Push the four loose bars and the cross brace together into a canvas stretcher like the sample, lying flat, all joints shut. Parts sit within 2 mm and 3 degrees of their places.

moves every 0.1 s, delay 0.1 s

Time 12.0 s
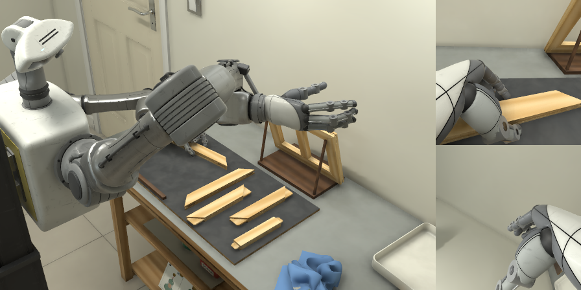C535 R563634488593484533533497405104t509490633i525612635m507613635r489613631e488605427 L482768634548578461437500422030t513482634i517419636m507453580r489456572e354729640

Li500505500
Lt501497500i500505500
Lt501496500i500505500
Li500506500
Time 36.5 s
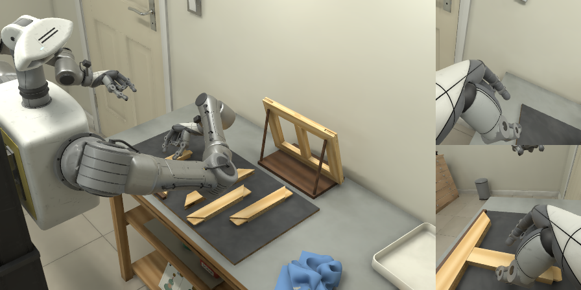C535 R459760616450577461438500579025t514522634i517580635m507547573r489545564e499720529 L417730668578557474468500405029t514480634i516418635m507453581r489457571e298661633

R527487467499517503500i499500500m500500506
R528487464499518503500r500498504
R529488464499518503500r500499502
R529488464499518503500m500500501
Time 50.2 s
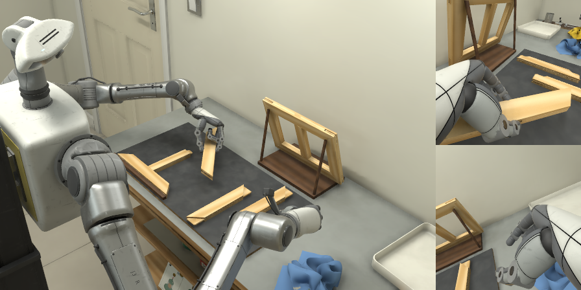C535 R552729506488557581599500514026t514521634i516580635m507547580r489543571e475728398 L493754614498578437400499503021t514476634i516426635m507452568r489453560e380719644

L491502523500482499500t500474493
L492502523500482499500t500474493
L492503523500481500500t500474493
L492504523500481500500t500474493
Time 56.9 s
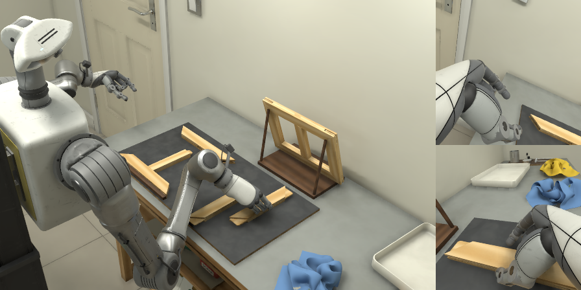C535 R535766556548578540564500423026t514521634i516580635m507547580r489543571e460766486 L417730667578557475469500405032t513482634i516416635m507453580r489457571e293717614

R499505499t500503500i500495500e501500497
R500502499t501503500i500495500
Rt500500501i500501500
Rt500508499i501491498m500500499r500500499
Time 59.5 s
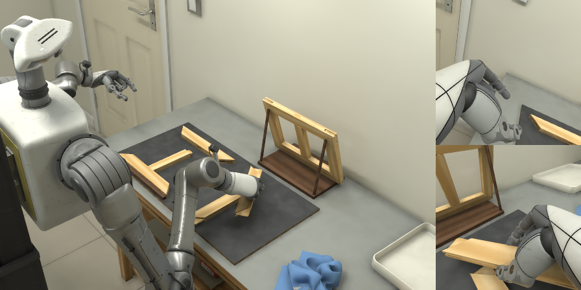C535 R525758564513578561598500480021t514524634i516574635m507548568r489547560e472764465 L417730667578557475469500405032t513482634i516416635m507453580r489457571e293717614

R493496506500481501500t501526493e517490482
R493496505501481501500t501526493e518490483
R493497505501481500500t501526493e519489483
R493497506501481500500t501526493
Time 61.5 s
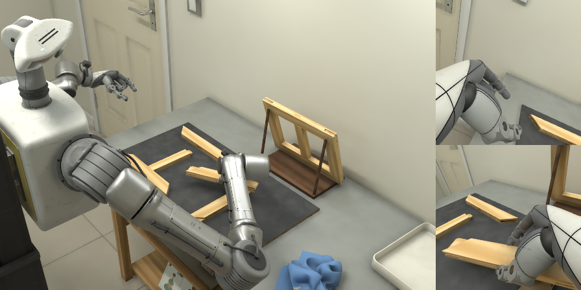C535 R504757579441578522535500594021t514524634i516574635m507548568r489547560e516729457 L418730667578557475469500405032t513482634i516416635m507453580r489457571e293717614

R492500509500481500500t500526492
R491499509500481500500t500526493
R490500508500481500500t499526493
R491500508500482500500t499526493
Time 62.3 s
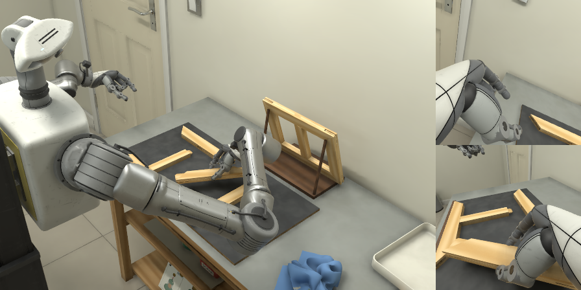C535 R495758586438577486478500598021t514524634i516574635m507548568r489547560e521722482 L418730667578557475469500405032t513482634i516416635m507453580r489457571e292717614

R490501508500482500500t499527492
R492500506500486500500t499527492
R496499503500493500500t499526493
Rt499526493
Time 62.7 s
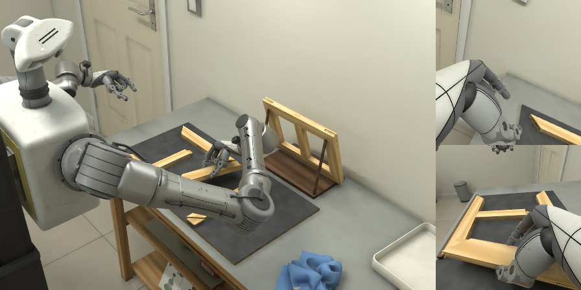C535 R491759589444578471454500589021t514524634i516574635m507548568r489547560e520719495 L418730668578557475469500405032t513482634i516416635m507453580r489457571e292717614

R500499498t499526492
Rt499527492
Rt499527492
R499499500500499499500t499526493
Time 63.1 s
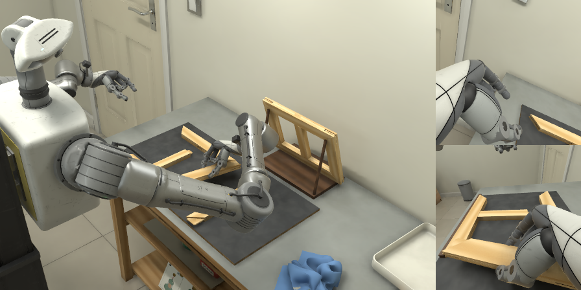C535 R491759589444577470453500588021t514524634i516574635m507548568r489547560e519719496 L418730667578557475469500405032t513482634i516416635m507453580r489457571e292717614

R495500503500492499500t499526493
R492502506500486500500t499526493
R491502506500485500500t499526492
R493501504500488500500t498526492
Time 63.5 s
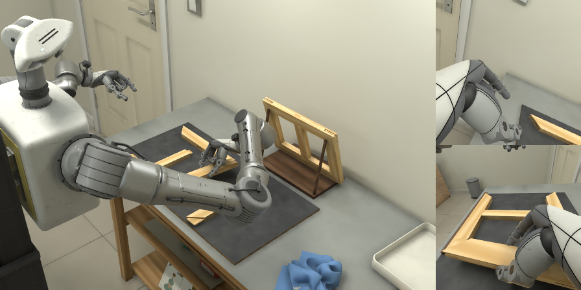C535 R489760590448578464444500583021t514524634i516574635m507548568r489547560e518718503 L417730667578557475469500405032t513482634i516416635m507453580r489457571e292717614

R496500501t498526492
R499499499500498500500t498526493
Rt498526493
Rt498526493
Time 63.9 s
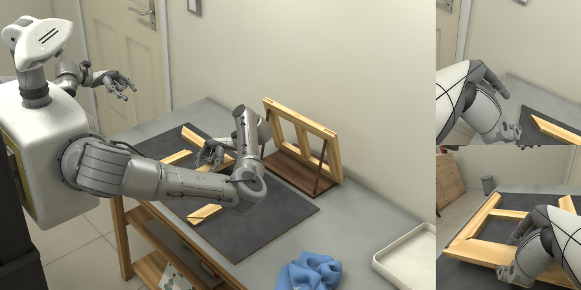C535 R488760591452578459435500576021t514524634i516574635m507548568r489547560e516717509 L418730667578557475469500405032t513482634i516416635m507453580r489457571e292717614

R499500499t498526493
R499504500500501500500t498527492
R499509500500502500500t498527492
R500512499t498527492
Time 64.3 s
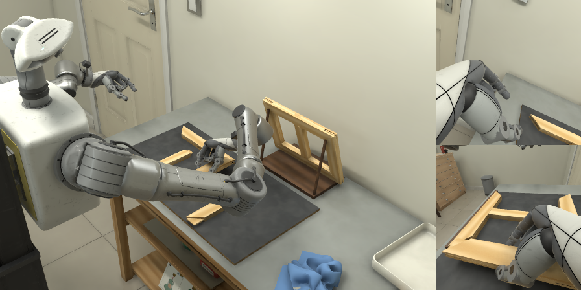C535 R488761592452577459435501576021t514524634i516574635m507548568r489547560e516717509 L417730667578557475469500405032t513482634i516416635m507453580r489457571e292717614

R500513499t498526493
R499511499t498526493
R499507499t498527492
R496503499t498527492
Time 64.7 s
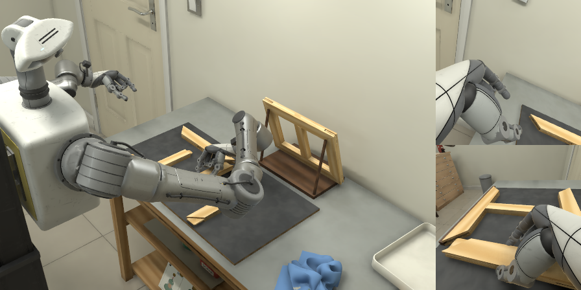C535 R488767592452577459436501577021t514524634i516574635m507548568r489547560e514720509 L418730667578557475469500405032t513482634i516416635m507453580r489457571e292717614

R492500498t498527492
R489500498t498527492
R489500499t498527492
R489499499501500500500t498527492e500501499
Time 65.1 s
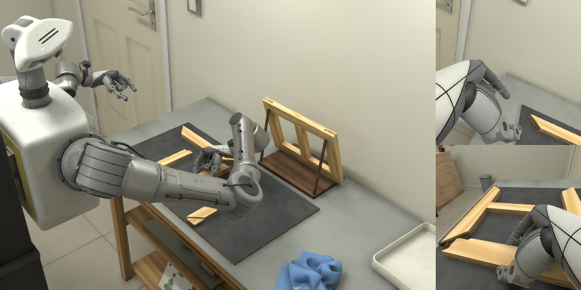C535 R485768592452578459436501577021t514524634i516574635m507548568r489547560e513721509 L417730667578557475469500405032t513482634i516416635m507453580r489457571e292717614

R489500499t498527492e500500499
R491500499t497527492
R493500498t497527492
Rt497527492
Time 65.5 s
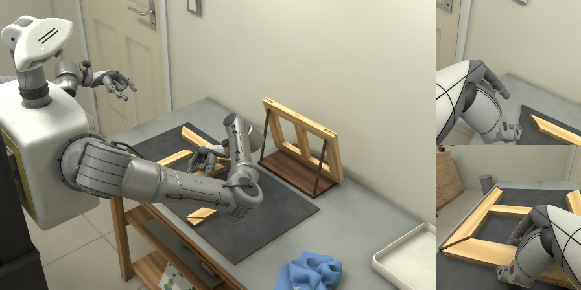C535 R480768592452578460436500577021t514524634i516574635m507548568r489547560e513721508 L418730667578557475469500405032t513482634i516416635m507453580r489457571e292717614

Rt497527492
Rt497527492
Rt497527492
Rt498520495i504481495 L501499497500501500500t500502500i500498500
Rt499507499i501493499 L508500490500505500500
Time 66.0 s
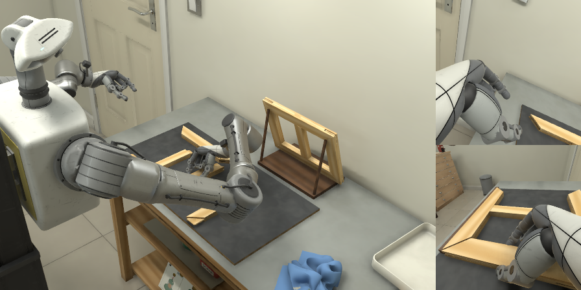C535 R480768592452578460436500577021t514524634i516574635m507548568r489547560e513722508 L418730667578557475469500405032t513482634i516416635m507453580r489457571e293717614

Rt500499500i499500500 L515500481500511500500
Ri499500500 L522500473501515500500
R500499499t500499500i500501500 L525501469501517500500
R500493499 L526503468500519500500
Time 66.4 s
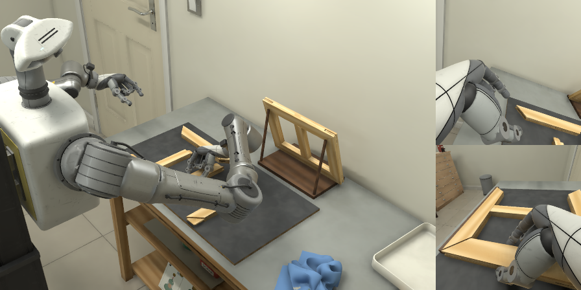C535 R480768592452578460436500577024t514522634i516576635m507548568r489547560e513722508 L425731658573558462453501412034t513484634i516415635m507453580r489457571e294712619

R500487499t500498500i500503500 L526503467500519500500
R500482499t499494500i500508500m500499504r500499503 L526503467500519500500
R501480497500501500500m500498507r500497506 L526503467500519501500
R506482490499506501500t499497500m500498508r500497507 L526504467501518501500
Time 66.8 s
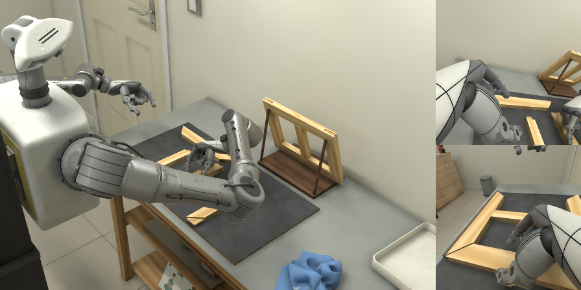C535 R480762592452578460436500577030t513518634i516581636m507548570r489546562e515720507 L436733644559557443430501428034t513484634i516415635m507453580r489457571e301702631

R513487483499511502500m500500507r500498507 L527504467501518500500
R519488476499514502500t500501500m499501505r500499505 L528505467501519501500
R522487473499517502500 L528505467501519501500
R522487472499518503500m500500502r500500502 L527505466502519501500
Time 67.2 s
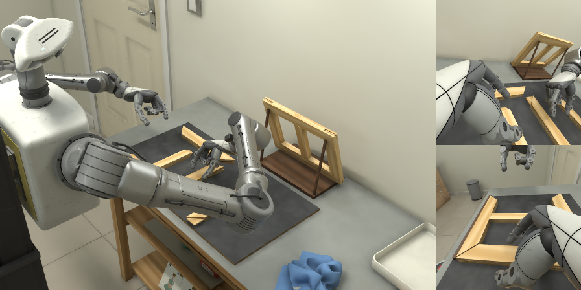C535 R486756584444577468450500587033t513517634i516584636m507547578r489543570e519720495 L447736630541559430413500450034t513484634i516415635m507453580r489457571e315701641

R522488471499518503500 L527506466502519501500
R522488471499518503500 L527506466502518501500
R522488471499519503500 L528507466503518500500
R522489471500518503500e502492452 L527507466503518500500
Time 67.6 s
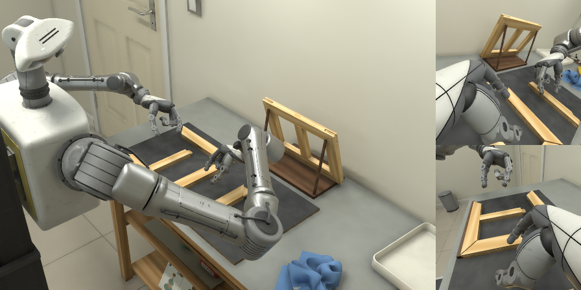C535 R495751573435574484477500597032t513517634i516584636m507547580r489543571e523719473 L459739615519561423403500476034t513484634i516415635m507453580r489457571e333710646

R522489471500518503500e500490454 L527507466503518500500
R521489472500518503500 L527508466503518500500
R521489472500518503500 L527509466504518500500
R521490471500518503500 L526509467504517500500
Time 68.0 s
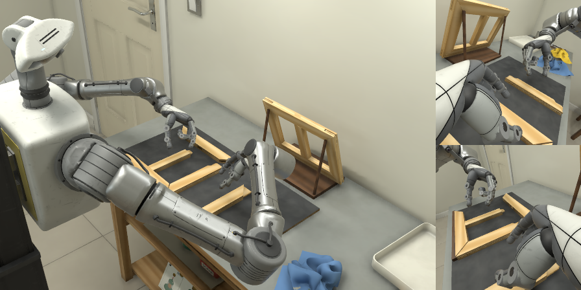C535 R505746562430572503504500600032t513517634i516584636m507547580r489543571e523715451 L470743600497564423400501504034t513484634i516415635m507453580r489457571e355717647

R521490471500518503500 L526509466504517499500
R520490472501518503500 L526510466504518499500
R519490472501518502500 L526510467504518499500
R519491472501518502500 L525510467505517498500
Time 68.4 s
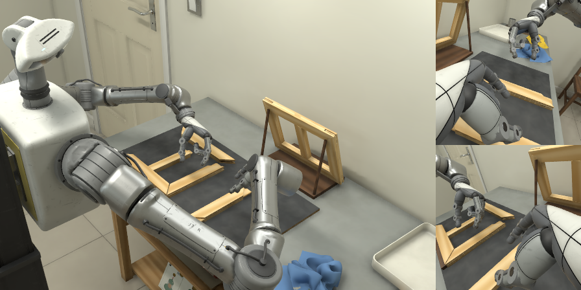C535 R515742550431569523532500595032t513517634i516584636m507547580r489543571e519710432 L481748586477568430405500531034t513484634i516415635m507453580r489457571e379721644

R519491473501518503500 L525511467505517497500
R519491473501518502500 L525511466504517497500
R519492473501518502500 L525511466504517497500
R519492473502518502500 L524512467505517497500
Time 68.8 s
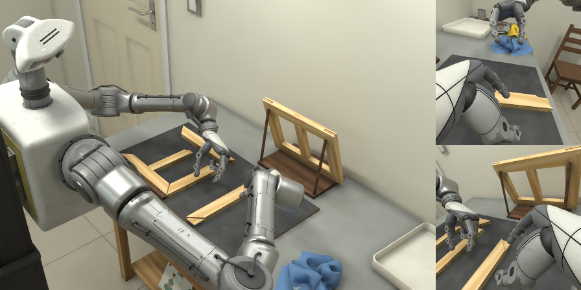C535 R524738539438566542557500582032t513517634i516584636m507547580r489543571e512701415 L492754572462573442417501555034t513484634i516415635m507453580r489457571e402721635

R519492473502518502500 L523512468504516497500
R518492473502518502500 L519510473503514497500
R517493473502519502500 L513508480503510497500
R516493474502518501500 L506504490502505498500
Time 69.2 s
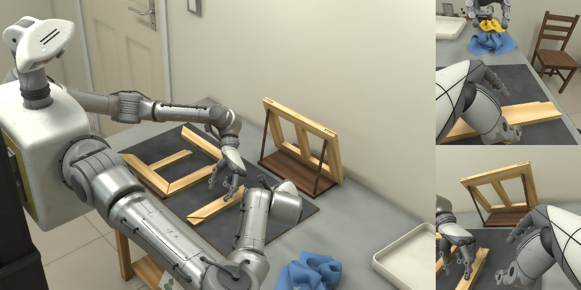C535 R534734528450563560577500564032t513517634i516584636m507547580r489543571e504690402 L502759559453576456432500573034t513484634i516415635m507453580r489457571e423719621

R517493475502518501500 L501501497
R517494475502519501500
R518495474502519501500
R519495473502519501500
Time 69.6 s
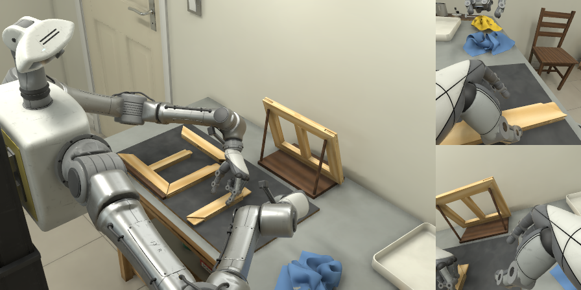C535 R543731517468560573592500540032t513517634i516584636m507547580r489543571e493695393 L503760558453577458434500575034t513484634i516415635m507453580r489457571e427718618

R518495474503518500500
R515497478502515500500
R511498484501512500500
R506499492501507500500
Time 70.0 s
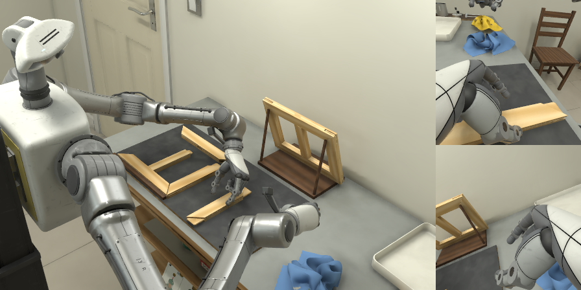C535 R551729507486558580599500517032t513517634i516584636m507547580r489543571e481708390 L503760558453577458434500575034t513484634i516415635m507453580r489457571e426718618

hold
hold
hold
hold
hold
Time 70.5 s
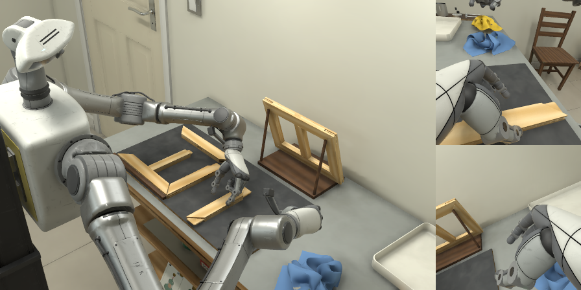C535 R553730506489557581599500513032t513517634i516584636m507547580r489543571e479712391 L503760558453577458434500575034t513484634i516415635m507453580r489457571e426718618

R498499501
R497499502
hold
hold
hold
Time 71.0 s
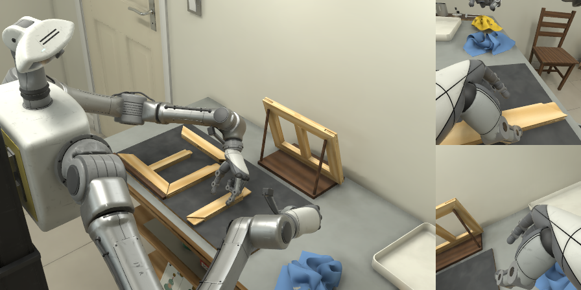C535 R552730506489557581599500513032t513517634i516584636m507547580r489543571e479713391 L503760558453577458434500575034t513484634i516415635m507453580r489457571e426718618

L499505501t501496500i500503500
L499511501t501495500i500505500
L498513501
L498511500t501497500i500504500
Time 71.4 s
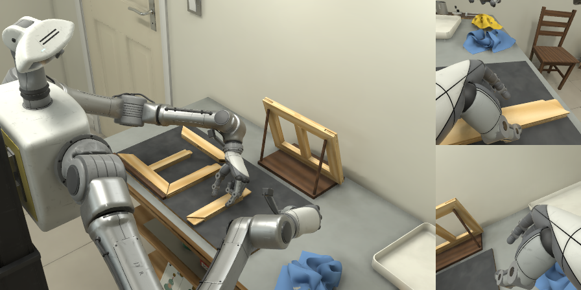C535 R552730506489557581599500513032t513517634i516584636m507547580r489543571e479713391 L503764558453577458434500575029t513481634i516418635m507453580r489457571e427719617

L498509500t501497500i500504500
L499506500500500499500i500504500
L499503500t501497500i500504500
Lt500501500i500504500
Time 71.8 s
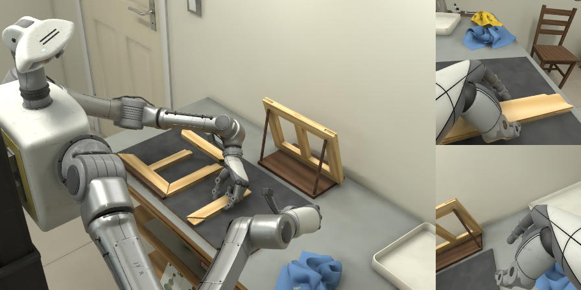C535 R552730506489557581599500513032t513517634i516584636m507547580r489543571e479713391 L503767558453578458434501575024t514478634i517422635m507453580r489457571e426721616

Li500504500
Lt500495499i500505499
Lt501484497i501513497m500500497r500499497
Lt502474494i503522493r500500497
Lt502474493i503523492m500500496r500500497
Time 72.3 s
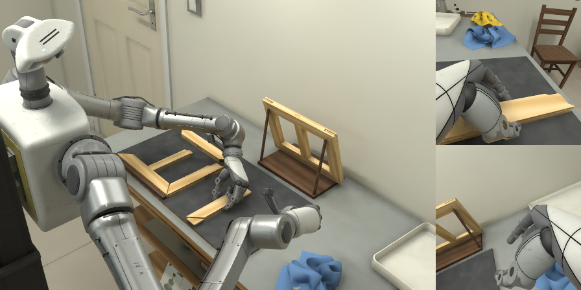C535 R552730506489557581599500513032t513517634i516584636m507547580r489543571e479713391 L503768558453578458434501575022t514477634i517425635m507453579r489456570e426721616

Lt502474493i503525492m500500497r500500497
Lt502474493m500500497r500500497
L498498500t502474493m500500497r500500497
Lt502474493m500500497r500499497
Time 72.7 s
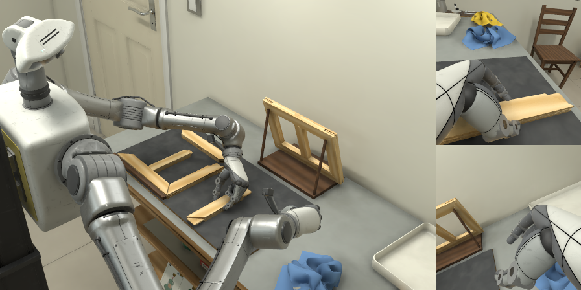C535 R552730506489557581599500513032t513517634i516584636m507547580r489543571e479713391 L503768558453578458434501575021t514476634i516426635m507453575r489456566e426721616

Lt502474493m500500497r500499497
Lt502474493m500500497r500499497
Lt501474493m500500497r500499497
L499497500t501474493m500499497
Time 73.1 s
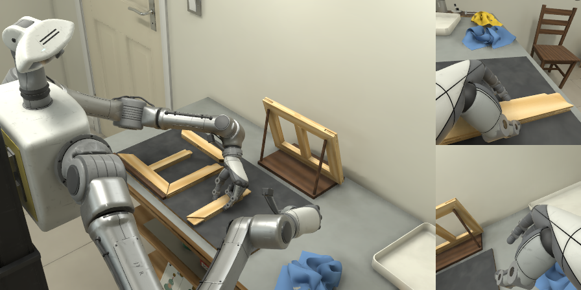C535 R552730506489557581599500513032t513517634i516584636m507547580r489543571e479713391 L503767558453578458434501575021t514476634i516426635m507453571r489455563e426722616

L499492500t501474493r500499499
L499486500t501474493e503491504
L498483500t501474493
L493484508t501474493
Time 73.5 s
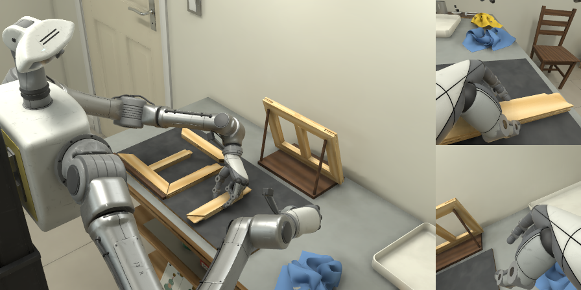C535 R552730506489557581599500513032t513517634i516584636m507547580r489543571e479713391 L503765558453578458434501575021t514476634i516426635m507452568r489454561e426720617

L485488521t501474493
L476491533t501474493
L470493540t500474493
L468492544t500474493
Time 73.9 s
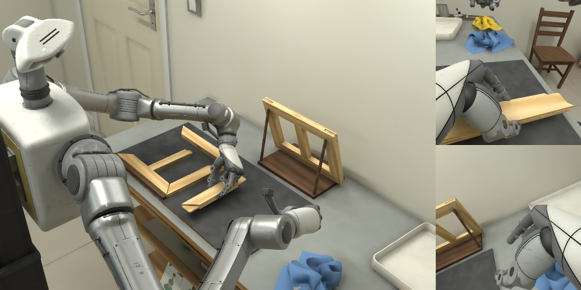C535 R552730506489557581599500513032t513517634i516584636m507547580r489543571e479713391 L497759566454578458434501575021t514476634i516426635m507452568r489454561e420718625

L467493545500501501500t500474493
L467494546t500474493e471492524
L466496546t500474493e470492523
L467496546t500474493e471493519
